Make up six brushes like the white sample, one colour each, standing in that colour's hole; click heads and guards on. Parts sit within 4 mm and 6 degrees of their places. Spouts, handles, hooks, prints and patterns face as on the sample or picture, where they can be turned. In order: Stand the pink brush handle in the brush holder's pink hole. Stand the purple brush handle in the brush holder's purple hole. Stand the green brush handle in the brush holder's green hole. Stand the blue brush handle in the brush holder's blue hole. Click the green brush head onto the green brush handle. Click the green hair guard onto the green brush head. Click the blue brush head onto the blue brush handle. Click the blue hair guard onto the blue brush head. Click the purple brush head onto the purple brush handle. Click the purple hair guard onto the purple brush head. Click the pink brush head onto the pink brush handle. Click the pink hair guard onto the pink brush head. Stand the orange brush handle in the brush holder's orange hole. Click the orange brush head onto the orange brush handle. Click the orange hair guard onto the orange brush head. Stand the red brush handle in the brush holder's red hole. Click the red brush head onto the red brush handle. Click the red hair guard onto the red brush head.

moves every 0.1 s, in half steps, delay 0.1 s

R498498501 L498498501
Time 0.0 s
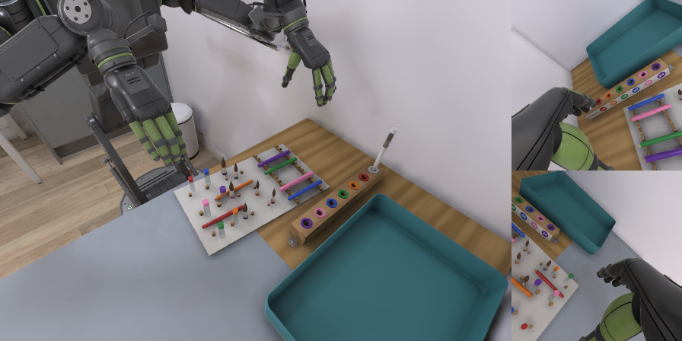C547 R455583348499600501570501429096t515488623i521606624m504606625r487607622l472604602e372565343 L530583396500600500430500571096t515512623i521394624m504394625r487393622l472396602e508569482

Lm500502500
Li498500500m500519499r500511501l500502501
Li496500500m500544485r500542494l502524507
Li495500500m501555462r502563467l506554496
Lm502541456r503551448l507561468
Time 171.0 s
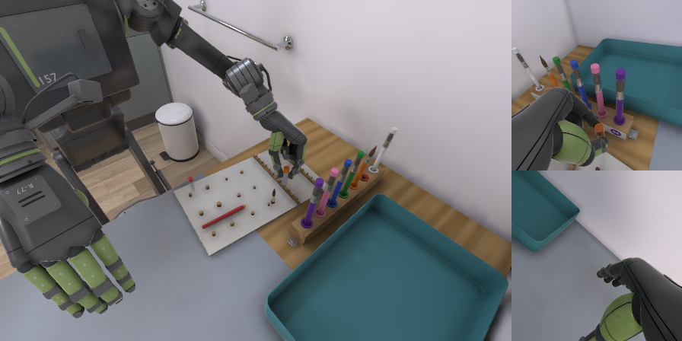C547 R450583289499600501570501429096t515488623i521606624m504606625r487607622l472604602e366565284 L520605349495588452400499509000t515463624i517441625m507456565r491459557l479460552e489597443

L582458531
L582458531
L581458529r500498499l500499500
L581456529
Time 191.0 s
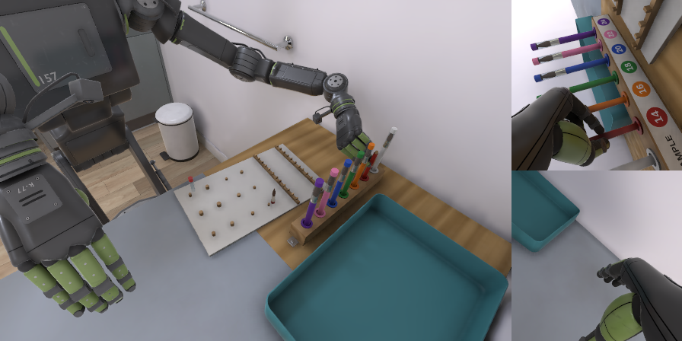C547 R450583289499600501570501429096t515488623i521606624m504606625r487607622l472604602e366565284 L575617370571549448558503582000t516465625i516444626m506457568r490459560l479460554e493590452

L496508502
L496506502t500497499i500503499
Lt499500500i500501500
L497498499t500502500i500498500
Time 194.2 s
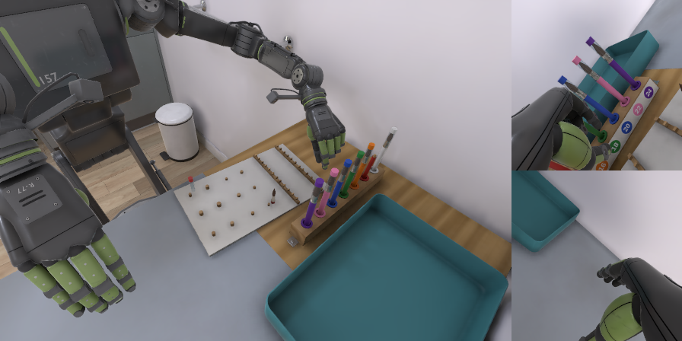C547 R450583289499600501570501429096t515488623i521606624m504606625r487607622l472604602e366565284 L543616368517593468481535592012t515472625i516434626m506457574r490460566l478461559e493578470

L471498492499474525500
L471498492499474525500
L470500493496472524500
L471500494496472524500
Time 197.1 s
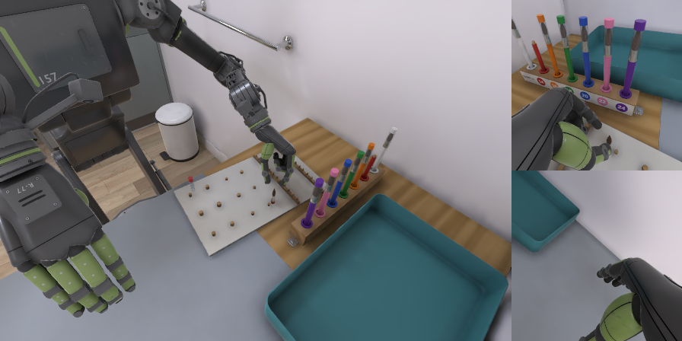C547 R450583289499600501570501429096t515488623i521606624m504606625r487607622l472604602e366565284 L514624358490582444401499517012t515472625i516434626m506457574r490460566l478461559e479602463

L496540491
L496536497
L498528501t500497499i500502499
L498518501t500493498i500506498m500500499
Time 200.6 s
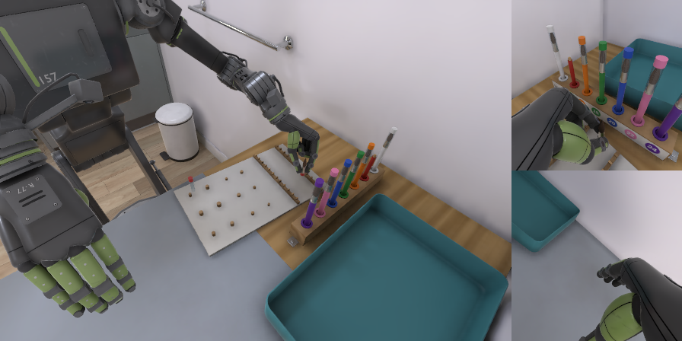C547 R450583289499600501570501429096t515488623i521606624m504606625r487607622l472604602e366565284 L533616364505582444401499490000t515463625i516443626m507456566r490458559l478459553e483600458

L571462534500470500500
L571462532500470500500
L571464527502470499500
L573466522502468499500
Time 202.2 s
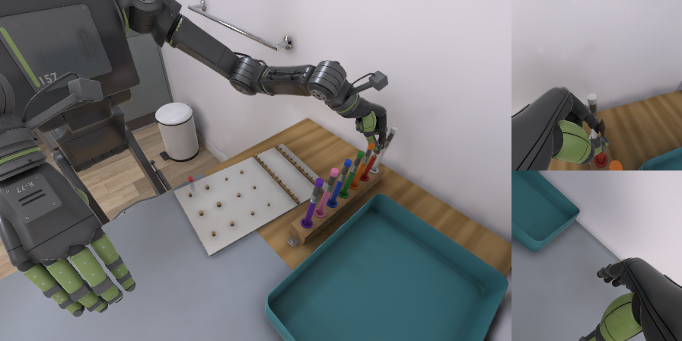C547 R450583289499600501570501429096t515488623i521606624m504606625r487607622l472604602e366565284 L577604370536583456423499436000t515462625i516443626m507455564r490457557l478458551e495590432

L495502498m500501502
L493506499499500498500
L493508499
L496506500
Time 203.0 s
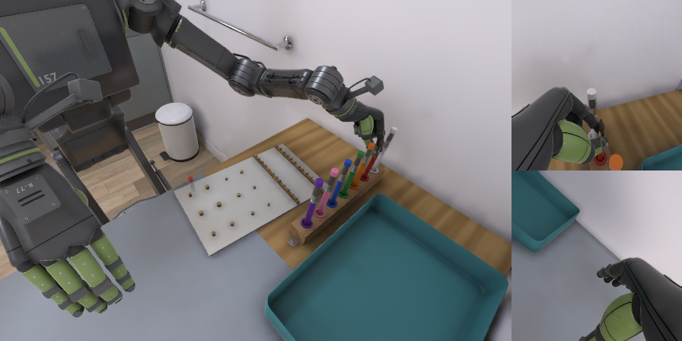C547 R450583289499600501570501429096t515488623i521606624m504606625r487607622l472604602e366565284 L577606370537582456423500436000t516463625i516443626m507456566r490458559l479459553e494591432

Lt500490497i501510497m500499498r500499499l500500499
Lt500489497i501511496r500499498l500499499
L496506502t500485495i502515494
L496508502t502474489i505525488
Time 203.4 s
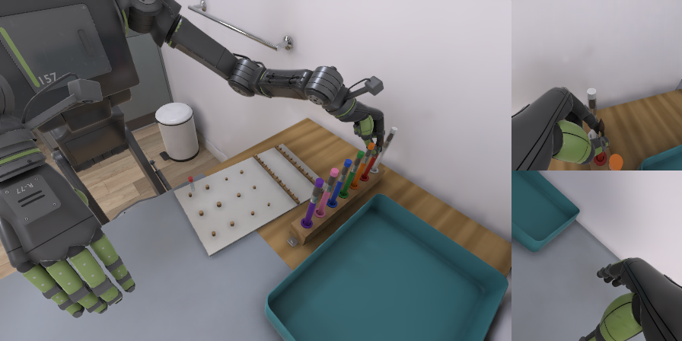C547 R450583289499600501570501429096t515488623i521606624m504606625r487607622l472604602e366565284 L577606370537582456423500436000t516462625i516444626m507455565r490457557l478459552e494591432

L498510501t504465482i507533481
L498514501t504464481m500500499
L497520499i507533480r500500499l500500499
L497526499t503466482m500500499
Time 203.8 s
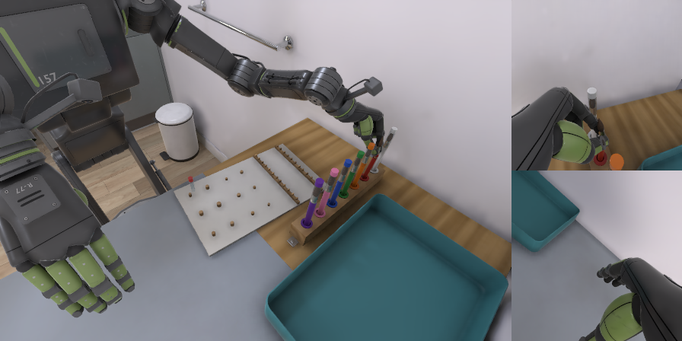C547 R450583289499600501570501429096t515488623i521606624m504606625r487607622l472604602e366565284 L577607370537582456423500436000t516461624i516444625m507455564r490457557l478458552e494592432

L497532499i507534480m500500499
L497536499
L497540499502500504500
L497540499
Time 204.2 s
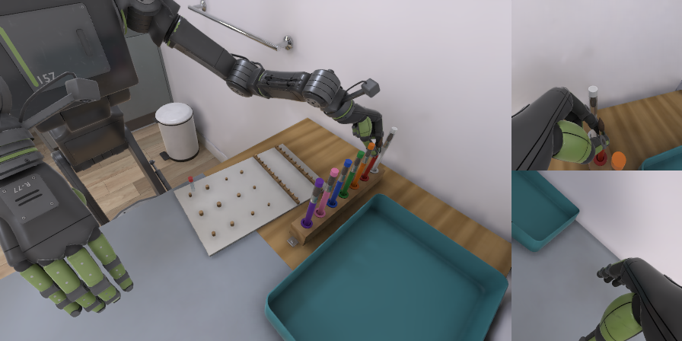C547 R449583289499600501570501429096t515488623i521606624m504606625r487607622l472604602e366565284 L577608370538581455423501436000t518461624i517445625m507455563r490457556l478458551e493592433

hold
hold
L498526501t501473487i504526487
L498518501t500490497i501509497
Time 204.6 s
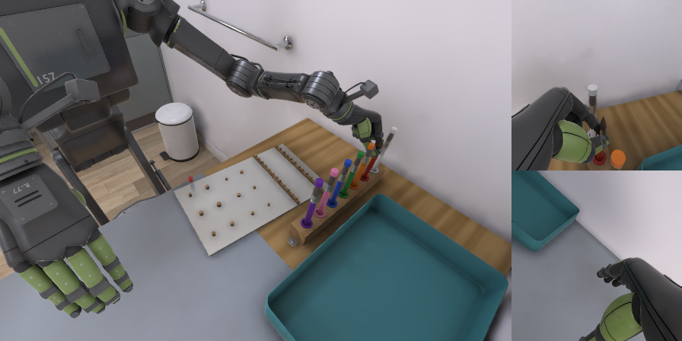C547 R449583289499600501570501429096t515488623i521606624m504606625r487607622l472604602e366565284 L576608370539580455423501436000t518461624i517445625m507455563r490457556l478458551e493593433

L500508500t500501500i500499500
L498500501t500503500i499497500
L498498501t500505500i500496500
L496496502t498510500i499490500m500502503r500501502l501502502
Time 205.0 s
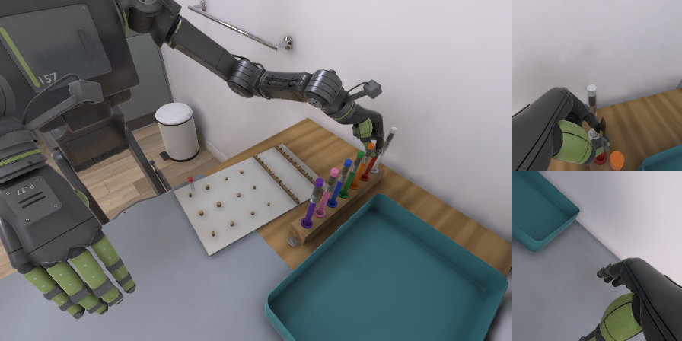C547 R450583288499600501570501429096t515488623i521606624m504606625r487607622l472604602e366565284 L577608370537582456423500436000t518464624i517442625m507455563r490457556l478458551e493592432

L490490507t497511500i498489500m500501507r500502506l501503503
L483482515t497506500i498495500m500500506r500500505l501502506
L463480520500502500500t498501500i499500500m500500503r500501503
L445482520500508500500m500500502r500500502l500500503e493510544
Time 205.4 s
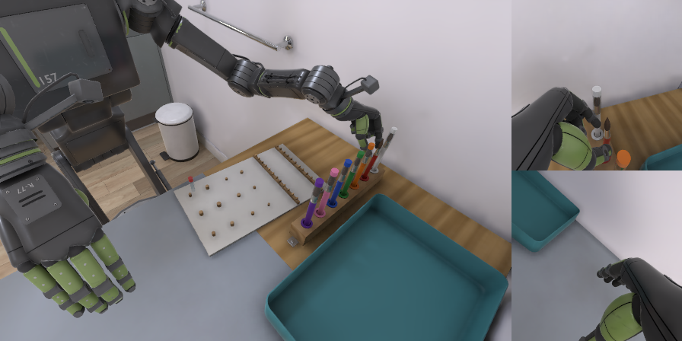C547 R450583289499600501570501429096t515488623i521606624m504606625r487607622l472604602e366565284 L574606372537582456423500436014t515474624i515432626m507456569r490459561l479461556e493593434

L433490513502520499500m499500502r500500502l500500502
L429498506504530500500t500499500r500500502l500500502
L431502501504534500500m500500502r500500502
L437502498504536498500m500500502r500500502
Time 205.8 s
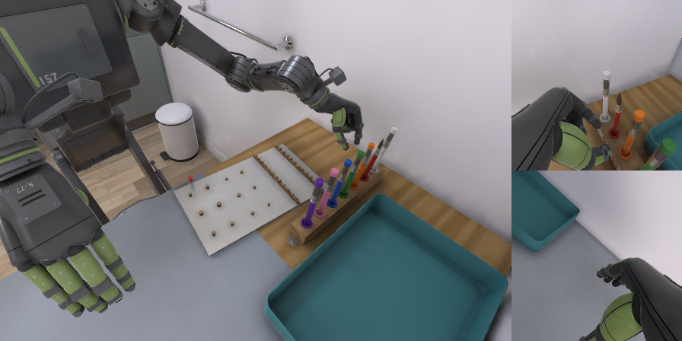C547 R450583289499600501570501429096t515488623i521606624m504606625r487607622l472604602e366565284 L560605374529583452414501450012t515473625i515434626m506457571r490459564l478461559e490595446

L439504494504536498500m500500502r500500502
L437506495504536500500m500500502r500501501
L437506495504536500500r500501501e491490549
L439506494504536498500e490486547
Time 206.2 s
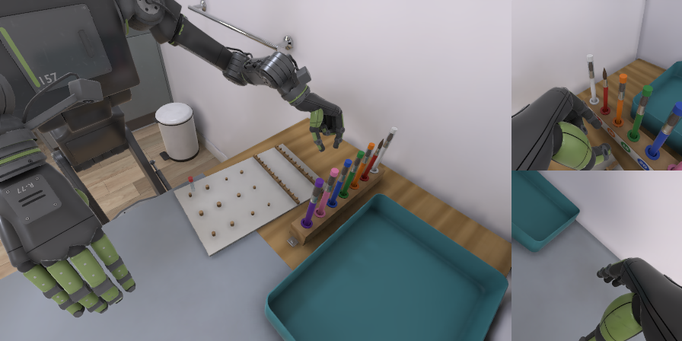C547 R450583289499600501570501429096t515488623i521606624m504606625r487607622l472604602e366565284 L546607373516584448403503475012t515472625i515434626m506457573r490459566l478461559e487596457

L437508493504536498500e490488543
L437506493504536498500
L438506493504536500500
L439506494504536500500
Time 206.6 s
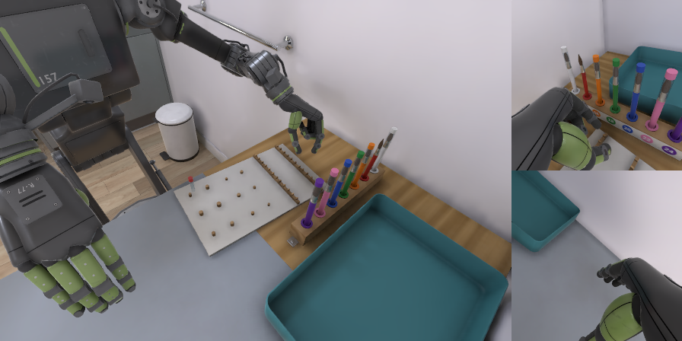C547 R450583289499600501570501429096t515488623i521606624m504606625r487607622l472604602e366565284 L532608372503586448400505502012t515472625i515434626m506457574r490460566l478461559e485593467

L437508495504536498500
L437508493504536498500
L437506491504536500500
L438506493503536501500
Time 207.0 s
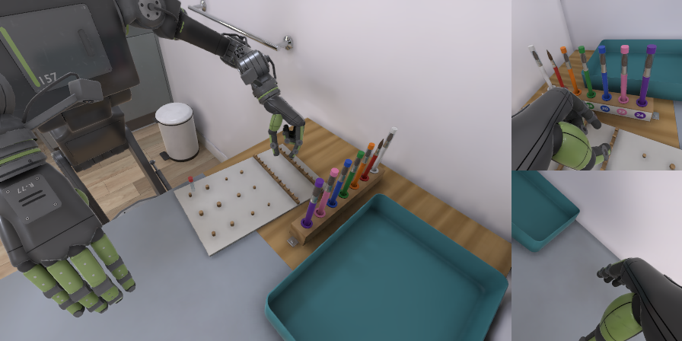C547 R450583289499600501570501429096t515488623i521606624m504606625r487607622l472604602e366565284 L518611370490587452405505529012t515472625i515434626m506457574r490460566l478461559e484589474

L437508493502536499500
L437506493504534498500
L438506493504534500500
L437506491504536498500
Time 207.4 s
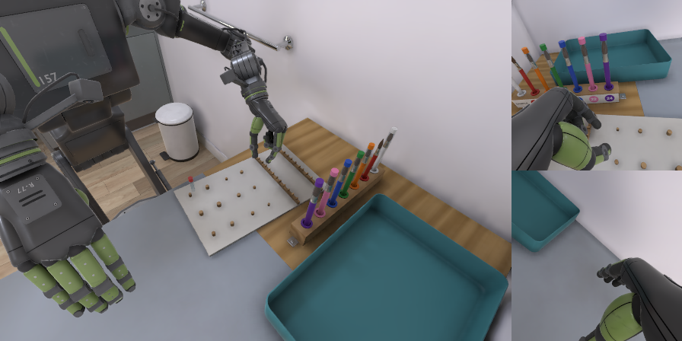C547 R450583289499600501570501429096t515488623i521606624m504606625r487607622l472604602e366565284 L506612369480588458414505551012t515472625i515434626m506457574r490460566l478461559e484586477

L437508491504536498500
L437506493504536498500
L437506493504536500500
L437506491504534500500
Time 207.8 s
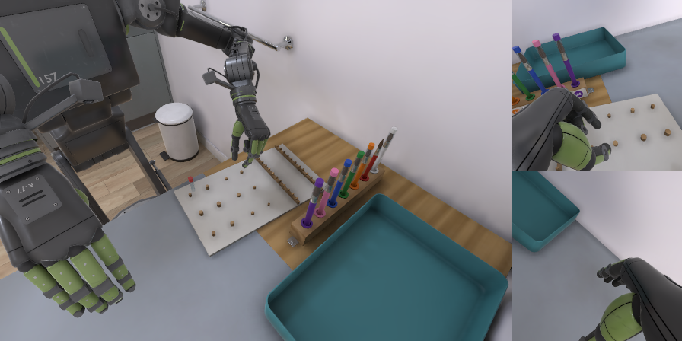C547 R450583289499600501570501429096t515488623i521606624m504606625r487607622l472604602e366565284 L490615368470590469434504575012t515472625i515434626m506457574r490460566l478461559e485584478

L437508491502534499500
L436508492502536499500
L437508493504534500500
L437510493504532500500
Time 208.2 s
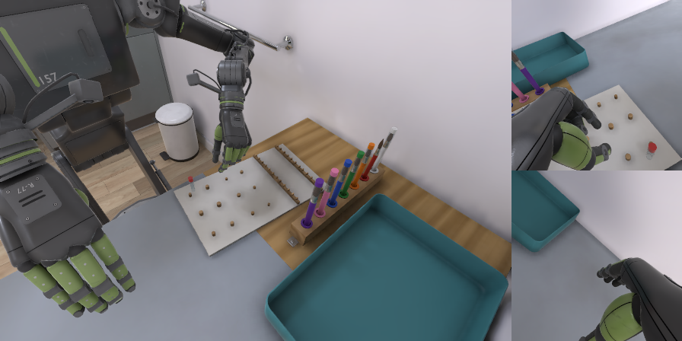C547 R450583289499600501570501429096t515488623i521606624m504606625r487607622l472604602e366565284 L476617366463591480456502590012t515472625i515434626m506457574r490460566l478461559e486585474

L440514492502526499500
L445516493502518499500
L465516497502510499500
L487516500
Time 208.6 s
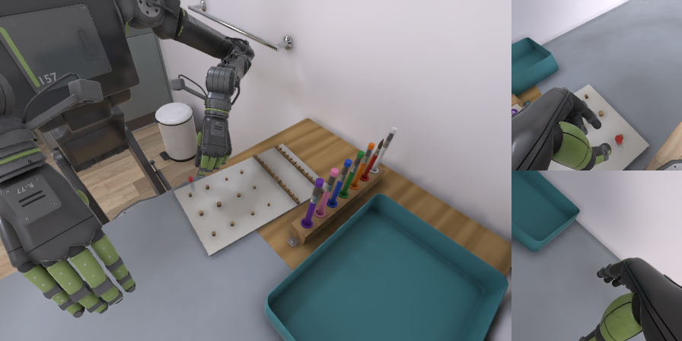C547 R450583289499600501570501429096t515488623i521606624m504606625r487607622l472604602e366565284 L464620365461591489473500596012t515472625i515434626m506457574r490460566l478461559e486590469

L498510501
hold
hold
hold
L488506499
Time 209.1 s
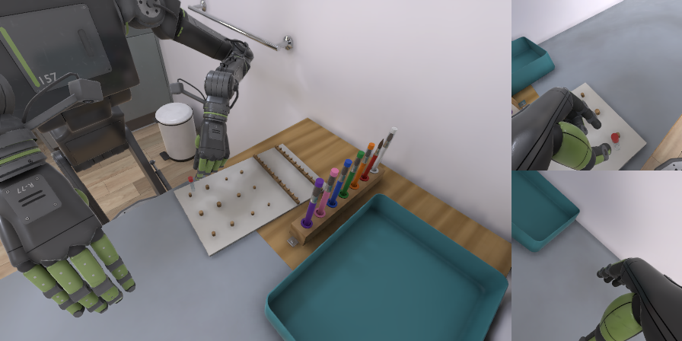C547 R450583289499600501570501429096t515488623i521606624m504606625r487607622l472604602e366565284 L464622365461591489473500596012t515472625i515434626m506457574r490460566l478461559e485591469

L478514495501500502500
L476522496
L481528498501500502500t500495500i501506500
L488524499
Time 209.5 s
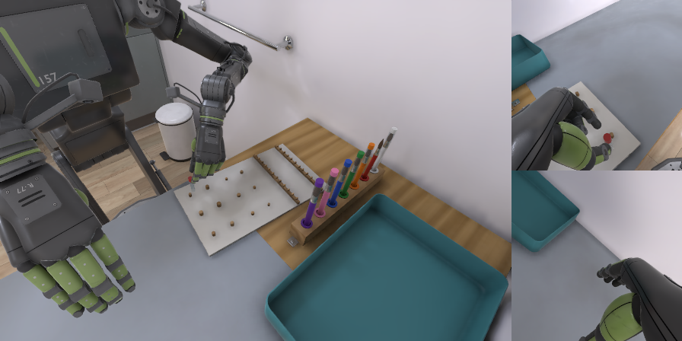C547 R450583289499600501570501429096t515488623i521606624m504606625r487607622l472604602e366565284 L460625364460591489473500596012t515472625i515434626m506457574r490460566l478461559e484594468

L496514500t500495500i501506500
L498506501t500495500i500506500
Lt500495500i500505500
Lt500497500i500504500
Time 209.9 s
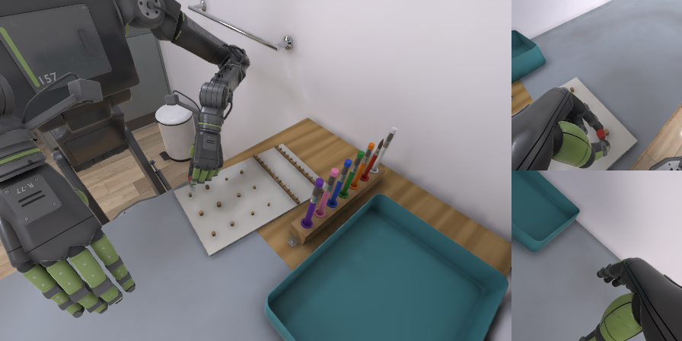C547 R450583289499600501570501429096t515488623i521606624m504606625r487607622l472604602e366565284 L459629364459591489473499596004t515467625i516440626m506457574r490460566l478461559e482596468

Lt500496498i501505498
L498496501t501491497i502509497m500500498r500500497l501500498
L498488501t501488495i502512495m500500497
L500474500t501488496m500500497r500500497l501499497
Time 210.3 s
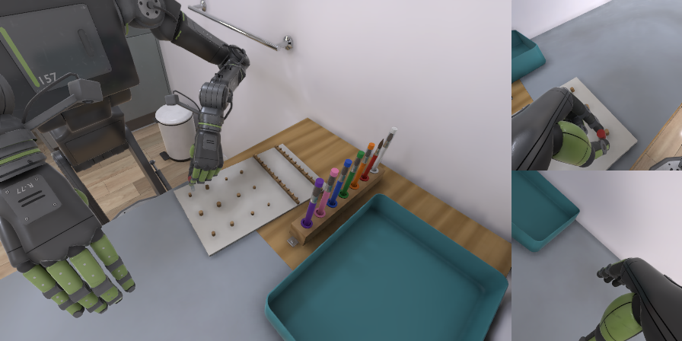C547 R450583289499600501570501429096t515488623i521606624m504606625r487607622l472604602e366565284 L459629364459591489473499596001t515466624i516443626m506457573r490460565l479461559e482596468

L507456501m500500497r500500497
L521442503500496500500m500500497r500500497l500500498
L547442506500484500500m500500497r500500497l500500498
L572448509500474500500
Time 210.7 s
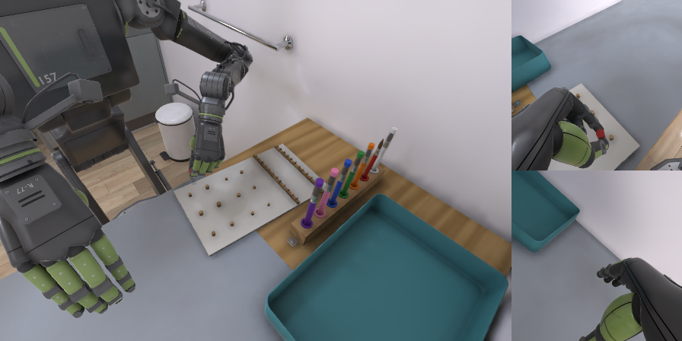C547 R450583289499600501570501429096t515488623i521606624m504606625r487607622l472604602e366565284 L462621364460591489472499596000t514465624i516443625m507457569r490460561l479460555e485592467

L581456511500468500500m500500497r500500497l500499498
L581462511500466500500
L583466510500466500500
L585468509500466500500m500500497r500499498l500499498
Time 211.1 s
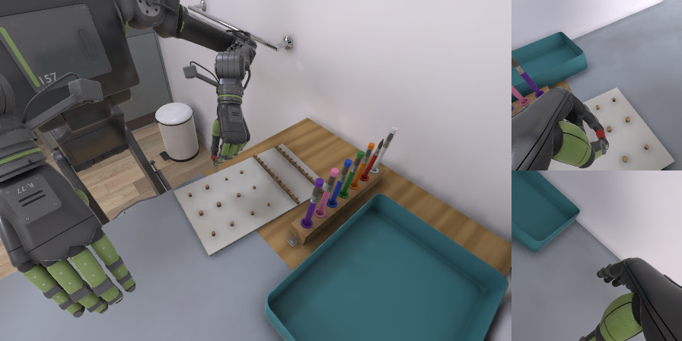C547 R450583289499600501570501429096t515488623i521606624m504606625r487607622l472604602e366565284 L479611366463591480451499587000t514465624i516443625m507456566r490460558l479460553e488584472

L585470509502466499500
L587470508501466497500
L585468509499466498500t503488496m500499499r499498499
L585468509500466500500
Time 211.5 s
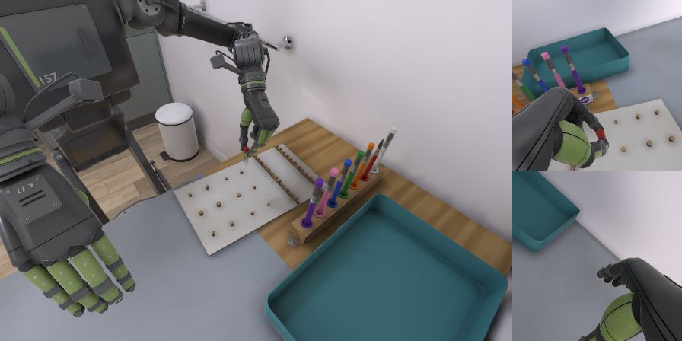C547 R450583289499600501570501429096t515488623i521606624m504606625r487607622l472604602e366565284 L499605367469591472430499571000t514465624i516443625m507456563r491459557l478459551e490580473

L587468508499466498500
L585470509501466497500
L585470509502466499500
L584470508500466500500
